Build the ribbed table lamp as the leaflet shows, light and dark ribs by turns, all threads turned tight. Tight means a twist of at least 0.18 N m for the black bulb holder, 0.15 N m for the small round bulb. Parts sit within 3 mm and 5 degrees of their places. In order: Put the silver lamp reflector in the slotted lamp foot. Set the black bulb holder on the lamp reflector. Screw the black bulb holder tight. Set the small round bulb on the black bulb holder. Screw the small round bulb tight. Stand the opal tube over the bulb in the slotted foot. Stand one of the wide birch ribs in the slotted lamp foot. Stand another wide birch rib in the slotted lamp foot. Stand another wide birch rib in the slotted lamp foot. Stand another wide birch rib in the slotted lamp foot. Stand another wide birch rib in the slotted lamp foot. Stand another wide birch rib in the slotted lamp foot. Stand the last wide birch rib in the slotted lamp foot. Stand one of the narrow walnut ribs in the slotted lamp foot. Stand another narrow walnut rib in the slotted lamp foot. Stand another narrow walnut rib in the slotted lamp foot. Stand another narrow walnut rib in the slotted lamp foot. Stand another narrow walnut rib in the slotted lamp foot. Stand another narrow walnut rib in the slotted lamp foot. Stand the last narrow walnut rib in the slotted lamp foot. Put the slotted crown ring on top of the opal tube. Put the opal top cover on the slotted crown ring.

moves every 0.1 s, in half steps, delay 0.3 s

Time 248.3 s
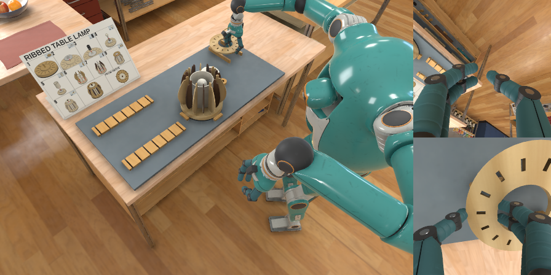C554 R542712547501599514429491570041t500471645i512529647m488530647e613653551 L532665330476595520498521402012t500515645i512486646m488486647e608620279

R517414442510410490500
R513412432490414488500
R505416420471422487500
R482426408459440489500
R461440402456460492500
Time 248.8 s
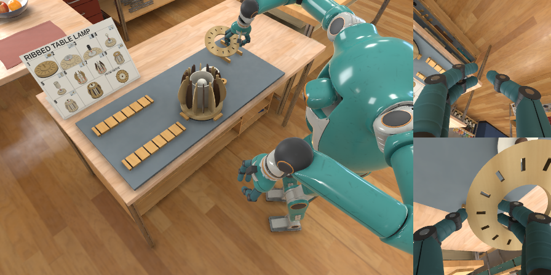C554 R543688528484594531402488485041t500471645i512529647m488530647e613639552 L532665330476595520498521402012t500515645i512486646m488486647e608620279

R446456398459476489500e413534470
R439468396467488488500e400520456
R438478390479496486500e391504441 L500500500
R438488388493502485500e389486430
R436506388508512486500e390470417
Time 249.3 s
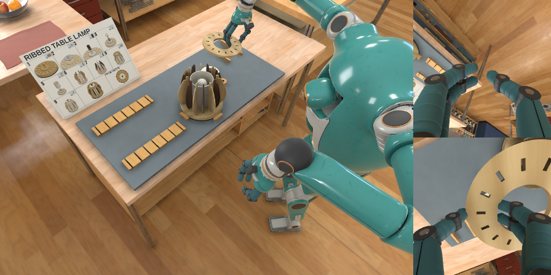C554 R534675503487599493412486456041t500471645i512529647m488530647e596642546 L532665330476595520498521402012t500515645i512486646m488486647e608620279

R437516396519518490500e401462409
R458530431518514497500e439474434
R480546469511508502500e476502470
R495534493e495510495
hold
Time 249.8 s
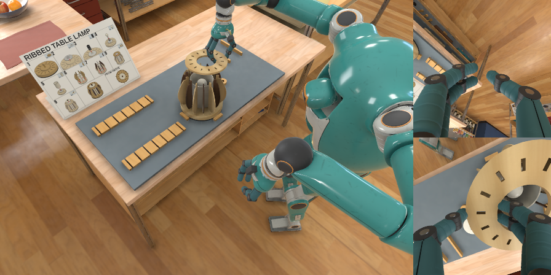C554 R517677473500600498407499464041t500471645i512529647m488530647e569636525 L531665330476595520498521402012t500515645i512486646m488486647e608620279

R500500502500500500500
hold
hold
R500506500501500504500
R502510500501500506500
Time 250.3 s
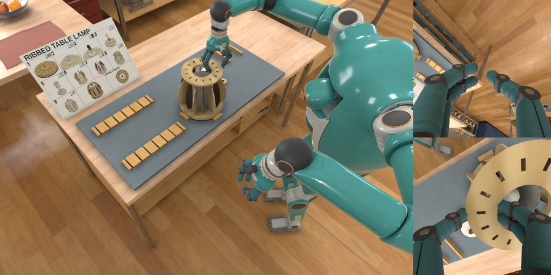C554 R516681472499600499406499465041t500471645i512529647m488530647e568637524 L532665330476595520498521402012t500515645i512486646m488486647e608620279

R502512500
R500512500
R500512498
R500512498
hold
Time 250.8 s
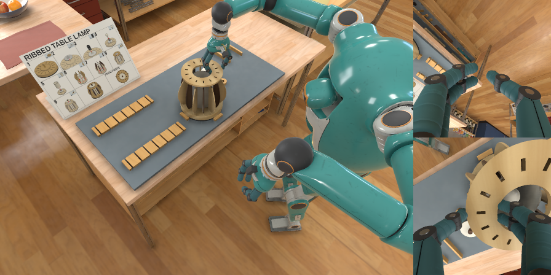C554 R516683472497600500406497465041t500471645i512529647m488530647e569638524 L532665330476595520498521402012t500515645i512486646m488486647e608620279

hold
hold
R500500502
R500508500
R500514500502500500500t500513497i500489497m500489497
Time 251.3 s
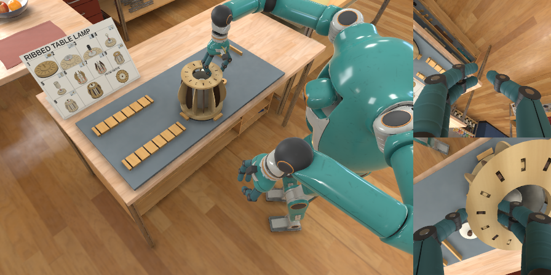C554 R516685472497600500406497465041t500471645i512529647m488530647e569639524 L532665330476595520498521402012t500515645i512486646m488486647e608620279

R500510500t500504499i500496499m500496499
R500504500t500499500i500501500m500501500
R500502500t500498500i500502500m500502500
R500494500t500503500i500497500m500498500
R496464501t500510498i500492498m500492498
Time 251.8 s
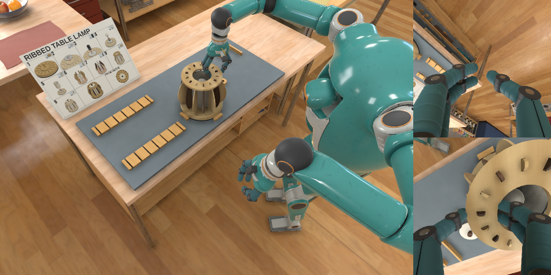C554 R516687472497600501406498465044t500469645i512530647m488531647e569640524 L532665330476595520498521402012t500515645i512486646m488486647e608620279

R487434509501494504500t500516496i500487497m500487497
R455436533506474511500t500518495i500486497m500485497
R423458557511458516500i500487497
R413476576519462523500m500486497
R419492587522480528500
R444522590514520532500
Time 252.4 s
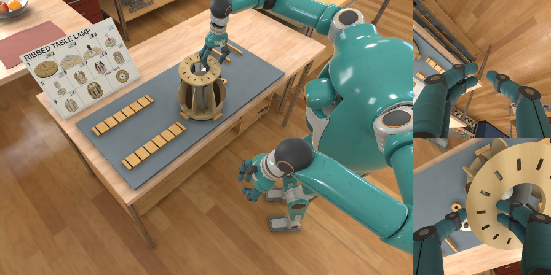C554 R507675479490599504414493449042t500470645i512529647m488530647e568634523 L532665330476595520498521402012t500515645i512486646m488486647e608620279

R472554587504556530500
R501580579487566505500e526530530
R523594569469562477500
R533588557458540459500t500509498i500491498m500493499
R535574546449516455500t500488504i500507502m500508502
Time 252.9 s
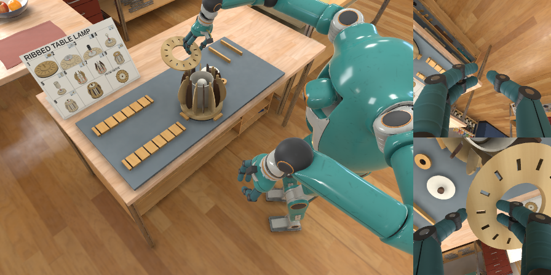C554 R495684503475595516406481470026t500479643i512524645m488522645e573637529 L532665330476595520498521402012t500515645i512486646m488486647e608620279

R541568545461516467500i500509503m500509503
R530546529487516486500
R512514510500508498500m500504501
hold
hold
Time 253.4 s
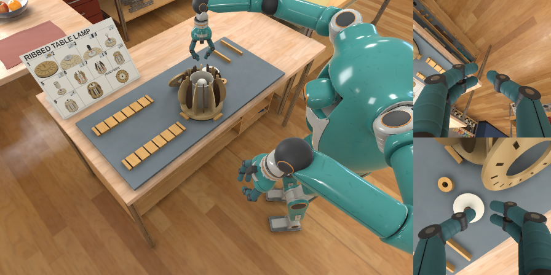C554 R505703515506599486400506497030t500476645i512523646m488523646e575647531 L532665330476595520498521402012t500515645i512486646m488486647e608620279

R540486494470482493500t500498500i500502500m500502500
R579474489439468489500t500490500i500510500m500510500
R583476486423484490500t500488500i500512500m500512500
R567482479418506487500
R553484480420514475500
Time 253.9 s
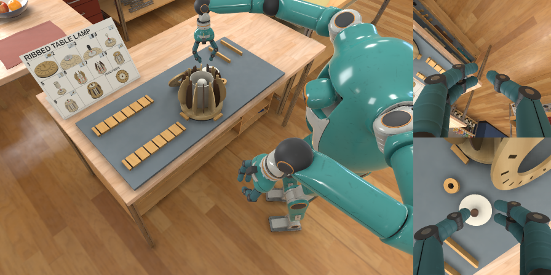C554 R514700513512593466401507485039t500471645i512528647m488528647e581648536 L532665330476595521498521402012t500515645i512486646m488486647e608620279

R542486484427512467500
R524492489455506476500
R507498497484502491500 L500498500
hold
hold
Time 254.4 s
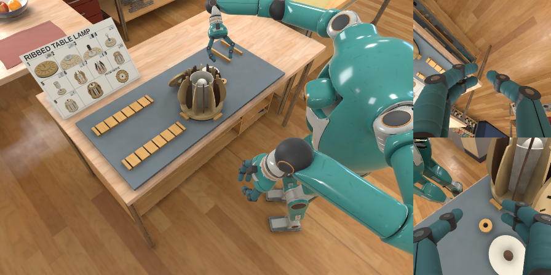C554 R527696507520553417402516487059t500461645i512537647m488537647e587659537 L532665330476595520498521402012t500515645i512486646m488486647e608620279

hold
hold
B501498502
B502494506
R500500502 B505488512
B508481518
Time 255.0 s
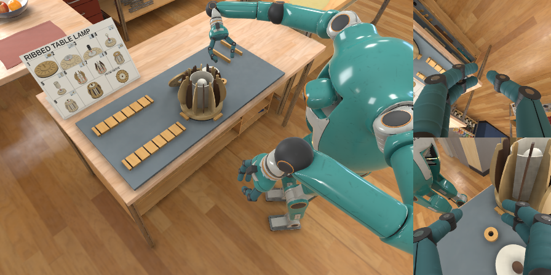C554 R527695507521550416402518486059t500461645i512538647m488537647e586659537 L532665330476595520498521402012t500515645i512486646m488486647e608620279

B511475524
B513471528
B514469531
B514468532
B514467532
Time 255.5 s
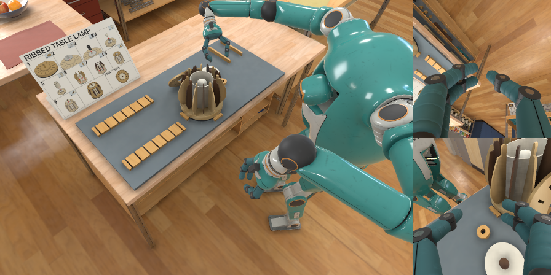C554 R515695509527550418404518479059t500461645i512538647m488537647e572659544 L534665333474595519506521402012t500515645i512486646m488486647e614620288

B514468532
B513470530
B512474526
B509479521
B507484516
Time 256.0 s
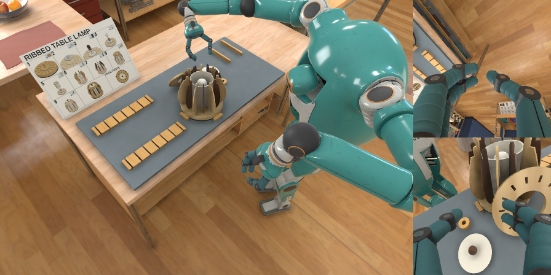C554 R498695511536550421407518468059t500461645i512538647m488538647e549659552 L536665338472595515517521404012t500515645i512486646m488486647e622620303

B504490510
hold
hold
hold
hold
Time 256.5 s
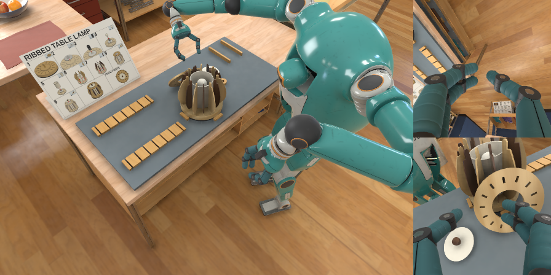C554 R488696511541550424409518462059t500461645i512538647m488538647e538659555 L537665341471595514523521405012t500515645i512486646m488486647e624620310

hold
hold
hold
R498500498500502502500
R488502497503506512500
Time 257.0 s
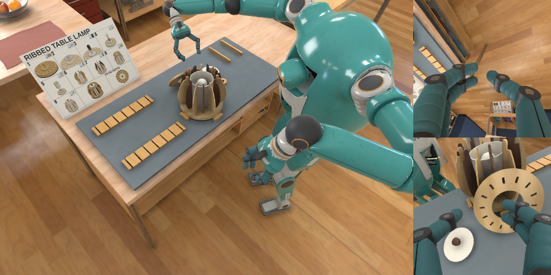C554 R488695511541550424409518463059t500461645i512538647m488538647e538659555 L537665340471595514523521405012t500515645i512486646m488486647e624620310

R484508495507510520500
R504528498502502504500
R526548500495492484500
R527546486495492484500
R522530475
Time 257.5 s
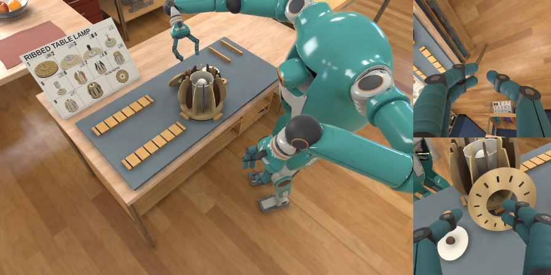C554 R486697510533555424406510467059t500461645i512538647m488538647e541660557 L537665340471595514523521405012t500515645i512486646m488486647e624620310

R513514481
hold
hold
hold
R507512486
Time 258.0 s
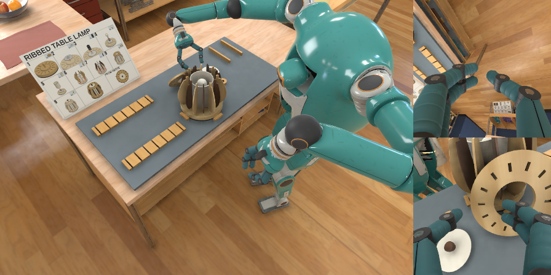C554 R492705507541550424409518462059t500461645i512538647m488538647e541665556 L537665340471595514523521405012t500515645i512486646m488486647e624620310

R514522475
R516522469
R516518471
R511514481
R505506490
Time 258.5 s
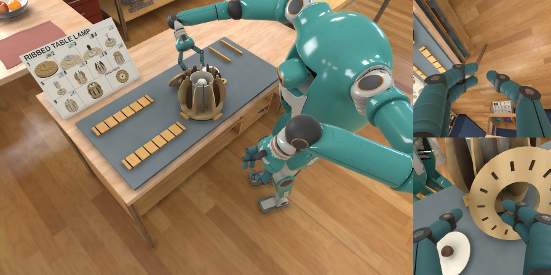C554 R494709503541550424409518462059t500461645i512538647m488538647e543667556 L537665340471595514523521405012t500515645i512486646m488486647e624620310

R502502496
hold
hold
Rt500504500i500496500m500496500
Rt500505500i500495500m500495500
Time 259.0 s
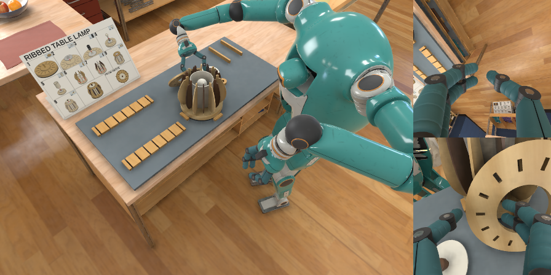C554 R496711499541550424409518462059t500461645i512538647m488538647e544669556 L537665340471595514523521405012t500515645i512486646m488486647e624620310

Rt500505500i500495500
Rt500505500i500495500m500495500
Rt500505500i500495500m500495500
Rt500505500i500495500m500495500
Rt500505500i500495500m500495500
Rt500503499i500497499m500498499
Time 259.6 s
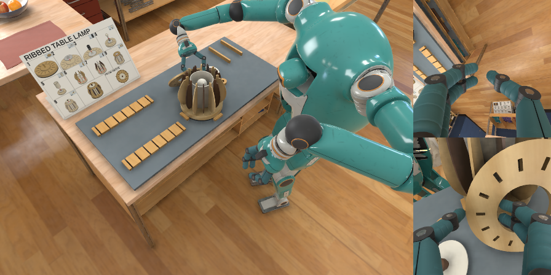C554 R496711499541550424409518462048t500467645i512532647m488532647e544669556 L537665340471595514523521405012t500515645i512486646m488486647e624620310

Rt500509497i500493498m500493498
Rt500515496i500488497m500489497
Rt500517495i500487497m500487497
hold
R498496502i500487497
R496484508
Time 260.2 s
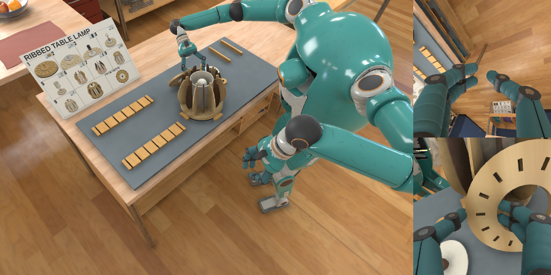C554 R496711499541550424409518462042t500470645i512529646m488529646e544669556 L537665340471595514523521405012t500515645i512486646m488486647e624620310

R493470514
R491454513
R491444511e495466512
R493438512
R495442512
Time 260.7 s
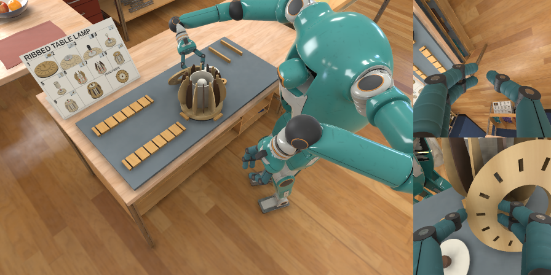C554 R495706501541550424409518462041t500470645i512529646m488529646e543666557 L537665340471595514523521405012t500515645i512486646m488486647e624620310

R496464506500500500500
hold
R500500500
hold
R498492500504498504500
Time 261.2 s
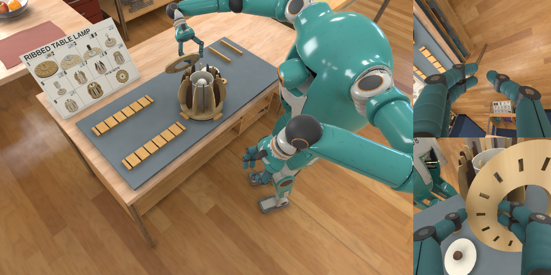C554 R493693503541550424409518463041t500470645i512529646m488529646e542660559 L537665340471595514523521405012t500515645i512486646m488486647e624620310

R485458489528492526500
R474422474555482552500
R489406453560468564500
R514416437554454562500
R528442438548444559500
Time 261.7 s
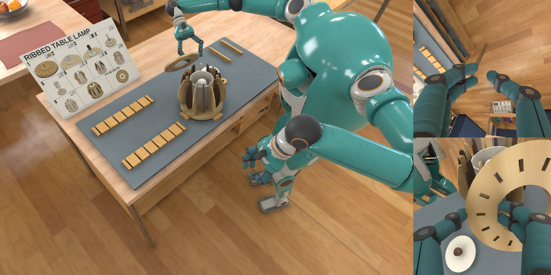C554 R490685501534572440409509459041t500470645i512529646m488529646e540650560 L537664341471595514523521405012t500515645i512486646m488486647e624620310

R529468446541438557500
R527486456531428548500
R524496461522418537500e483476477
R524508469513410519500e489478483
R523518479508412502500e491496485
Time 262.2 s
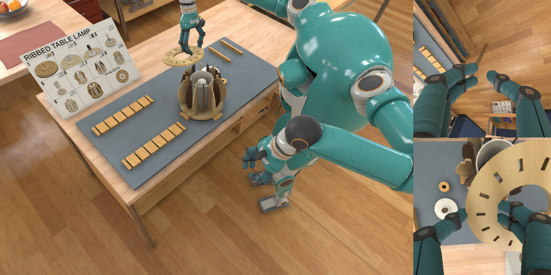C554 R494672488506599486439492421041t500470645i512529646m488529646e532637552 L537665340471595514523521405012t500515645i512486646m488486647e624620310

R519538487504438496500e495516490
R510550493502468496500e498524498
R504534498500488498500
R500512500
hold
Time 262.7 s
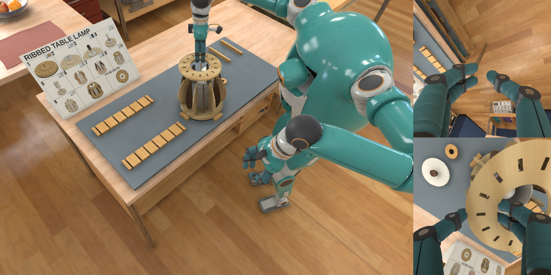C554 R500678482500600498506498400041t500470645i512529646m488529646e530637549 L537665340471595514523521405012t500515645i512486646m488486647e624620310

R500500500500500500500
hold
R500504500
R500506500502502500500
R500510500
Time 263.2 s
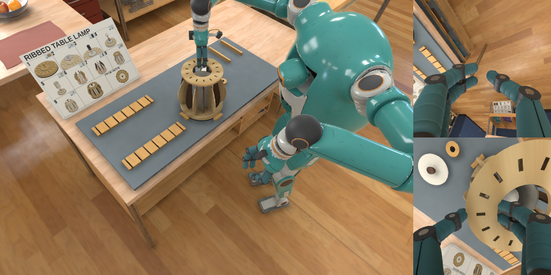C554 R500681482501600498509498400041t500470645i512529646m488529646e530638549 L537665340471595514523521405012t500515645i512486646m488486647e624620310

R498512500
R500514500
R500512500
hold
hold
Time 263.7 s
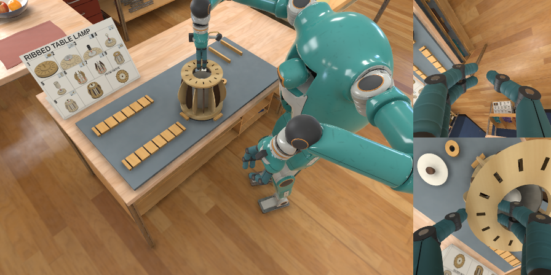C554 R500684482500600499509499400041t500470645i512529646m488529646e530640548 L537665340471595514523521405012t500515645i512486646m488486647e624620310

hold
R500506500
R500514500
R500512500
R500504500t500512497i500490498m500490498
Rt500504499i500497499m500497499
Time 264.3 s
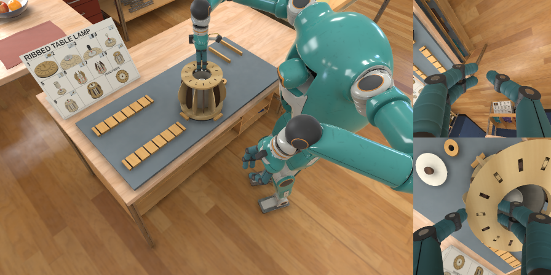C554 R500686482500600499509499400041t500470645i512529646m488529646e530641549 L537665340471595514523521405012t500515645i512486646m488486647e624620310

Rt500499500i500501500m500501500
R500502500t500498500i500502500m500502500
Rt500497500i500503500m500503500
Rt500496500i500504500m500504500
Rt500493500i500507500m500507500
hold
Ri500504500m500504500
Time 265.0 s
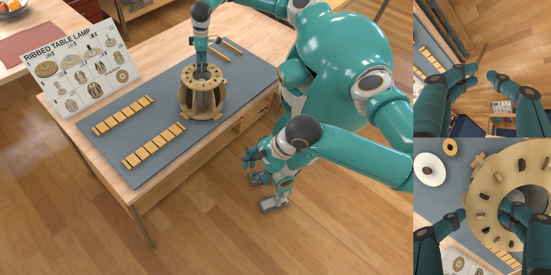C554 R500687482500600499509499400048t500467645i512532646m488532646e530641549 L537665340471595514523521405012t500515645i512486646m488486647e624620310

hold
R500494500
R500464500
R498436502500506504500
R486438507499530522500
R473454512496554540500
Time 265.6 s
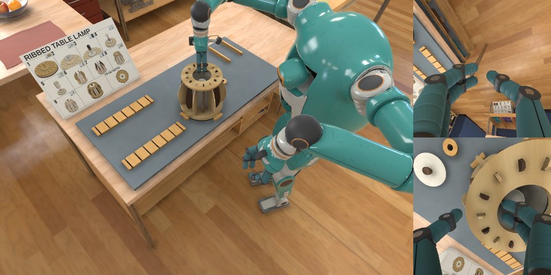C554 R500686482501600499509499400059t500461645i512538646m488538646e530640548 L537665340471595514523521405012t500515645i512486646m488486647e624620310

R469466516491568550500
R467474522485572549500t500504500i500496500m500496500
R463492540475568543500t500512500i500488500m500488500
R466516560470558530500t500504500i500497500m500497500
R483548575476528506500t500502500i500498500m500498500
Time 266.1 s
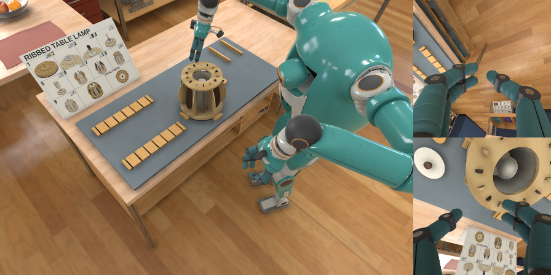C554 R493672485469595501468490406059t500461645i512538646m488538646e534633554 L537665340471595514523521405012t500515645i512486646m488486647e624620310

R503574582483496487500t500504500i500495500m500495500e586480571
R527586580481470481500t500504500i500495500m500495500
R545584575479454483500i500495500
R560578564487446487500t500502500
R569574552499444488500t500509498i500493498m500493498
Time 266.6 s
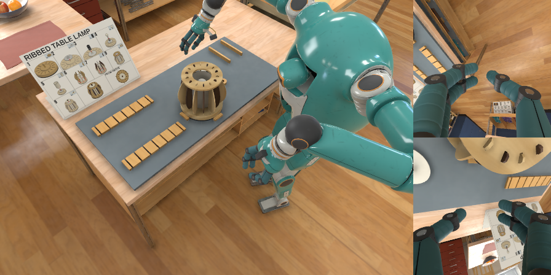C554 R491686505462592488449468420041t500470645i512529647m488529646e556630573 L537665340471595514523521405012t500515645i512486646m488486647e624619310

R569580542521452477500t500502500i500498500m500498500
R562586536542462469500t500507499i500494499m500494499
R543582525544474471500t500497501i500502501m500502501
R521572517535486480500
R507542508521494489500t500496501
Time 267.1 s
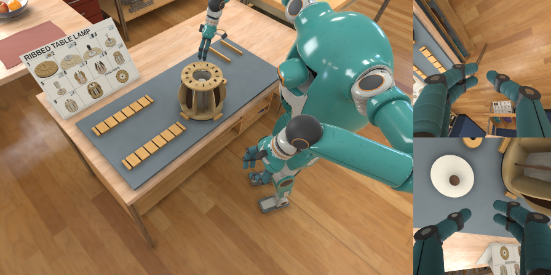C554 R508706518486597481481479404031t500476644i512524646m488524646e565627578 L537665340471595514523521405012t500515645i512486646m488486647e624620310

R502514502
hold
hold
R500520500
R502540498500500502500t500504500i500496500m500496500
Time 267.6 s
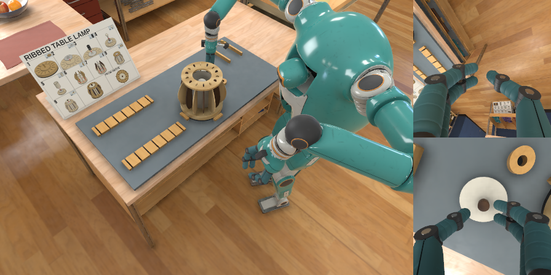C554 R513719522501600502489502401035t500473645i512525647m488526646e558638575 L537665340471595514523521405012t500515645i512486646m488486647e624619310

R502532498t500505500i500495500m500495500
R500514500
Rt500505500i500495500m500495500
R500502500t500505500i500495500m500495500
Ri500495500
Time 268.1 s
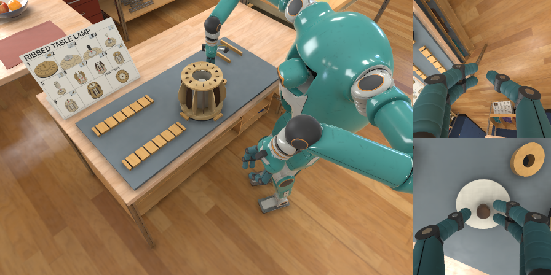C554 R513724522500600502489502401028t500477645i512522647m488522646e558641575 L537665340471595514523521405012t500515645i512486646m488486647e624620310

Rt500504500i500495500m500495500
Rt500504500i500495500m500495500
Rt500504500i500495500
Rt500499500i500495500m500499500
Rt500502499i500498499m500498499
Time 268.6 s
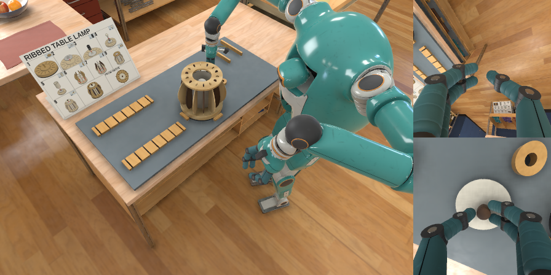C554 R513725522500600502489502401016t500483645i512516647m488516647e558641575 L537665340471595514523521405012t500515645i512486646m488486647e624620310

Rt500507497i500496498m500495498
Rt500511496i500495497m500493497
R500492500t500508497i500496498m500495498
R500460500500498500500i500495498
R498424500496494500500m500494498
R500394498486478501500
R500376496478462505500t500508497
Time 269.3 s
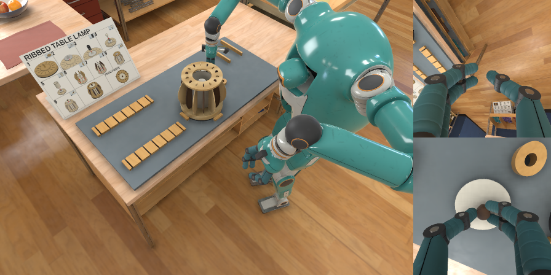C554 R513723522500600502489502401012t500485645i512513646m488514646e558639575 L537665340471595514523521405012t500515645i512486646m488486647e624620310

R497370484471456510500t500509497i500494498m500493498
R494374470469456514500t500510496i500493497m500492497
R489384449471460518500
R484396429473466518500i500492497m500491497
R480418407479476511500e455530489
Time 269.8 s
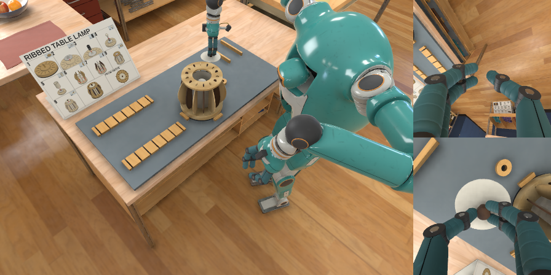C554 R512689518495598480523482404011t500485645i512513646m488515646e569617577 L537665340471595514523521405012t500515645i512486646m488486647e624620310

R477440390488486501500e407566474 Le500500498
R475460384502496494500e371576442
R475470384517504489500
R479494382533518486500
R479520382551532487500
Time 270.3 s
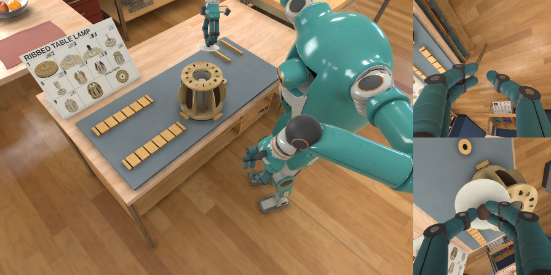C554 R506668492494594466542471414011t500485645i512513646m488514646e553626570 L537665341471595514523521405012t500515645i512486646m488486647e624620310

R484536407549530493500
R493550449528518500500
R499546486
R500524502500502500500
R500506502
